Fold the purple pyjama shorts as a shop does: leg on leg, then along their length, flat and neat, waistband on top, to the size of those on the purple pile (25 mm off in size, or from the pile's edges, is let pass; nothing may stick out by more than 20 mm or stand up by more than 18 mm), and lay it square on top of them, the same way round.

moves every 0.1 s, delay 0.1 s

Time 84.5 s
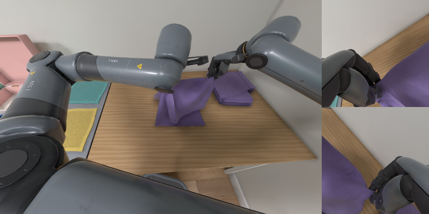C552 R559573351500600500464500593000t517544621i524557624m506552622r487551621e621548258 L504573339500600500523500403002t516461622i524443625m506441626r487449621e420545321 E514552

R500471500 L500470499r500501500e496463494
R500471500 L500470500499500499500e496463491
R500472499 L500471500i498524489e495464489
R500474499 L499473499e498470490
R500477500 L500476499e499476491
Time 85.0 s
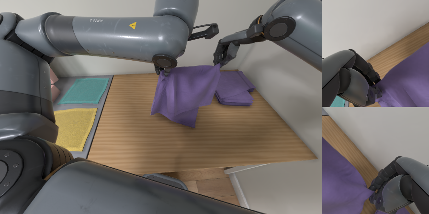C552 R559557351500600500464500593000t517544621i524557624m506552622r487551621e619541261 L504557338500600500523500403002t516461622i524443625m506441626r487449621e419525317 E514552

R500486500 L500486500r500501500
L500495500t507464481
hold
hold
Lr500502499
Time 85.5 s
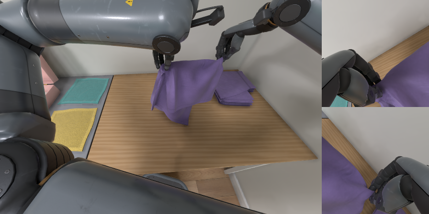C552 R559552351500600500464500593000t517544621i524557624m506552622r487551621e619539262 L504552338500600499523499403002t516461623i524443625m506441626r487449622e419519315 E514552

hold
hold
hold
hold
hold
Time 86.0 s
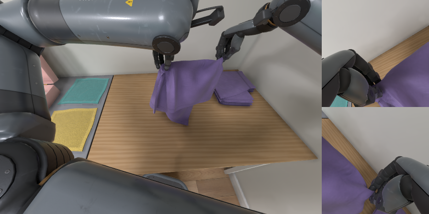C552 R559552351500600500464500593000t517544621i524557624m506552622r487551621e619539262 L504552338500600500523500403002t516461623i524443625m506441626r487450621e419519315 E514552

hold
hold
hold
hold
hold
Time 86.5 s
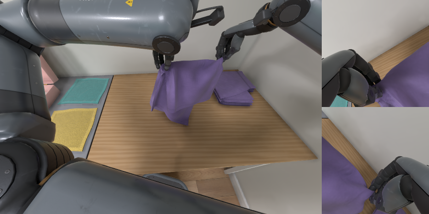C552 R559552351500600500464500593000t517544621i524557624m506552622r487551621e619539262 L504552338500600500523500403002t516461623i524443625m506441626r487450621e419519315 E514552

hold
hold
hold
hold
hold
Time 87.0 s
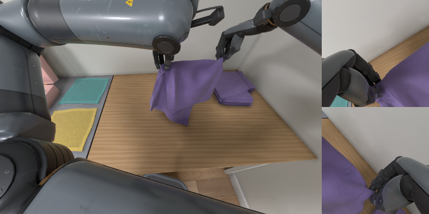C552 R559552351500600500464500593000t517544621i524557624m506552622r487551621e619539262 L504552338500600500523500403002t516461623i524443625m506441626r487450621e419519315 E514552

hold
hold
hold
hold
hold
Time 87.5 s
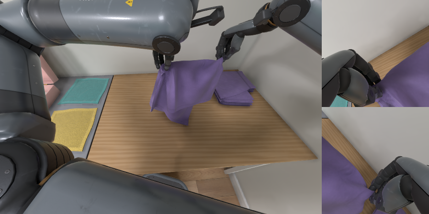C552 R559552351500600500464500593000t517544621i524557624m506552622r487551621e619539262 L504552338500600500523500403002t516461623i524443625m506441626r487450621e419519315 E514552

hold
hold
hold
hold
hold
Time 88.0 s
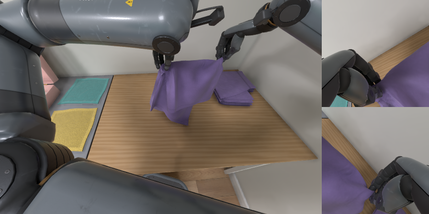C552 R559552351500600500464500593000t517544621i524557624m506552622r487551621e619539262 L504552338500600500523500403002t516461623i524443625m506441626r487450621e419519315 E514552

hold
hold
hold
hold
hold
hold
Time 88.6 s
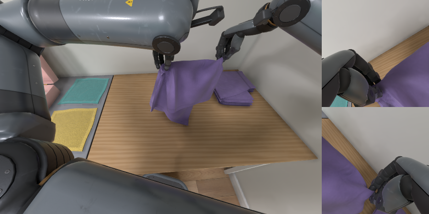C552 R559552351500600500464500593000t517544621i524557624m506552622r487551621e619539262 L504552338500600500523500403002t516461623i524443625m506441626r487450621e419519315 E514552

R500508500499500505500
R500518500498500509500
R500523499498500511500
R499523499498500511500
R497522499497500512500
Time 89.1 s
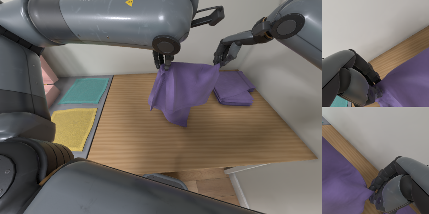C552 R558560351487599497464498593000t517544621i524557624m506552622r487551621e620543259 L504552338500600499523500403002t516461623i524443625m506442626r487450621e419519315 E514552

R497522499497500511500
R496522499498500511500
R496521499498500511500
R495520499498500511500
R495517499498500509500
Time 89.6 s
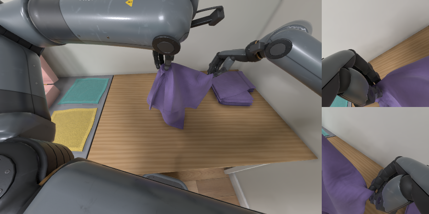C552 R555572351466594492465495593000t517544621i524557624m506552622r487551621e622550255 L504552338500600499523500403002t516461623i524443625m506442626r487450621e419519315 E514552

R497510499
hold
R499500499500500500500
hold
hold
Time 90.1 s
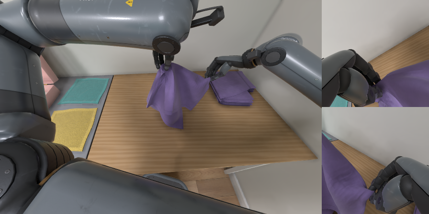C552 R554575350461591491465494594000t517544621i524557624m506552622r487551621e623554254 L504552338500600500523500403002t516461623i524443625m506442626r487450621e419519315 E514552

hold
hold
hold
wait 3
R496510499498500506500
R492520498497500512500
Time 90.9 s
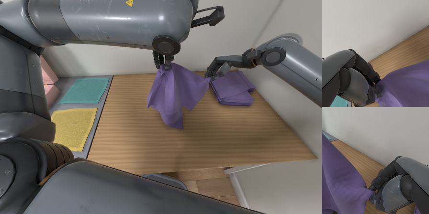C552 R554575350461592491465494594000t517544621i524557624m506552622r487551621e622554254 L504552338500600500523500403002t516461623i524443625m506442626r487450621e419519315 E514552

R489525497497500514500e500516494
R488524497497500513500
R487523497497500513500
R485522496497500514500
R484522496497500514500
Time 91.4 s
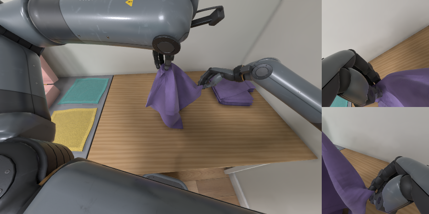C552 R547587349440579486467492594000t517544621i524557624m506552622r487551621e622563251 L504552338500600499523500403002t516461623i524443625m506442626r487450621e419519315 E514552

R484521496497500513500
R483520496497500513500
R483518496498500512500
R489510497498500508500
R496503498
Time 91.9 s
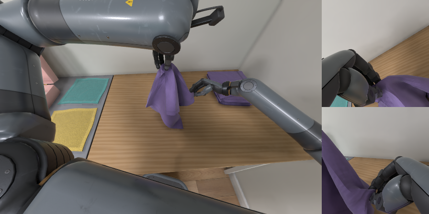C552 R538597346423561482469489594000t516544621i524557624m506552622r487551621e619575250 L504552338500600499523500403002t516461623i524443625m506442626r487450621e419519315 E514552

R499500499500500500500
hold
hold
hold
hold
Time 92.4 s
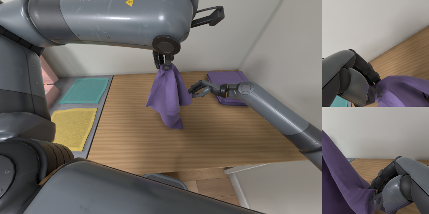C552 R536598346421559481469489595000t516544621i524557624m506552622r487551621e618576250 L504552338500600499523500403002t516461623i524443625m506442626r487450621e419519315 E514552

hold
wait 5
R507491506501500494500 L499499504e498497498
R513483513503500489500 L497499509e496495496
R515480515503500487500 L497499511e496495496
R515480515503500486500 L497499511e497495496
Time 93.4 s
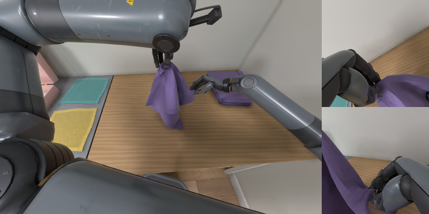C552 R540594350428567483468490594000t516544621i524557624m506552622r487551621e619572252 L503552341500600499523500403002t516461623i524443625m506442626r487450621e418518314 E514552

R514478516504500486500 L497499512
R512477516503500487500 L497499513
R510476517503500487500 L496499513
R509476517503500486500 L496499514
R508476516503500486500 L496499514
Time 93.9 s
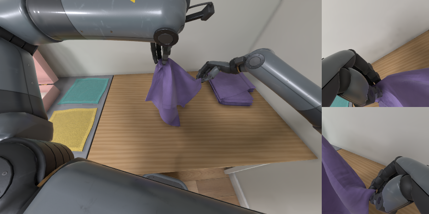C552 R548582359448584487465493594000t516544621i524557624m506552622r487551621e618562260 L501552348500600499523499403002t516461623i524443625m506442626r487450621e417517313 E514552

R506474515504500487500 L497499513
R505473515504500487500 L497499513
R505474515503501487500e491478517 L497499513
R503474515503501486500e490478516 L496499514
R501473515504500486500e488478518 L496499514
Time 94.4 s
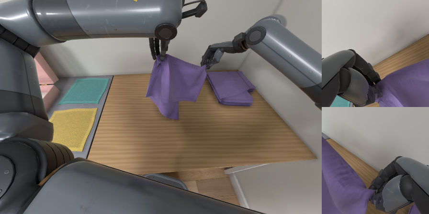C552 R552570368470595493465496593000t516544621i524557624m506552622r487551621e614552270 L500553356500600499523499403002t516461623i524443625m506442626r487450621e416519313 E514552

R500473514504500487500 L496499513
R499473514503500487500 L497500513
R498477513503500486500 L497504512501500500500
R498485509503500487500t502511496 L498510509
R499505499501500492500 L500520500498500499500
